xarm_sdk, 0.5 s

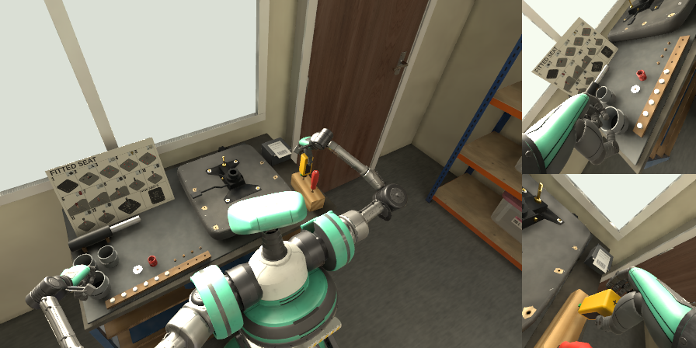R 495 -418 971, 2 -14 -99, 99 -13 4, 55, tips 15 12 125, 21 82 126, 4 82 126, -13 83 122, -28 87 109. L 390 520 907, 0 1 -100, -87 49 0, 10, tips 17 -29 106, 18 -65 107, 6 -43 74, -10 -40 66, -21 -39 59. Base. Camera -294 310 1914, 60 -38 -71, -52 -86 2
right.set_servo_cartesian([494.7, -417.7, 970.6, 178.0, 7.7, 82.1])
right.set_gripper_position(488)
right.move_thumb(14.9, 12.0, 124.6)
right.move_index(20.9, 82.2, 125.6)
right.move_middle(3.8, 82.0, 125.7)
right.move_ring(-12.5, 82.5, 121.6)
right.move_little(-27.9, 86.6, 109.3)
left.set_servo_cartesian([390.2, 520.4, 906.6, -180.0, 0.4, -119.7])
left.set_gripper_position(85)
left.move_thumb(17.2, -29.3, 106.3)
left.move_index(17.6, -64.8, 107.4)
left.move_middle(6.2, -43.2, 73.7)
left.move_ring(-9.8, -40.4, 65.8)
left.move_little(-21.0, -39.4, 59.3)
base.move(0.0, 0.0, 0.0)

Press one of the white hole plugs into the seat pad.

right.set_servo_cartesian([495.0, -417.3, 1017.8, 178.0, 7.7, 82.0])
right.set_gripper_position(492)
right.move_thumb(15.0, 11.7, 124.6)
right.move_index(20.8, 82.5, 125.6)
right.move_middle(3.8, 82.3, 125.7)
right.move_ring(-12.5, 82.8, 121.6)
right.move_little(-27.6, 84.7, 109.4)
left.set_servo_cartesian([390.2, 520.6, 906.6, -180.0, 0.4, -119.7])
left.set_gripper_position(90)
left.move_thumb(17.1, -29.2, 106.3)
left.move_index(17.3, -64.8, 107.2)
left.move_middle(6.1, -43.2, 73.2)
left.move_ring(-9.8, -40.4, 65.3)
left.move_little(-21.6, -39.4, 59.7)
base.move(0.0, 0.1, 0.0)
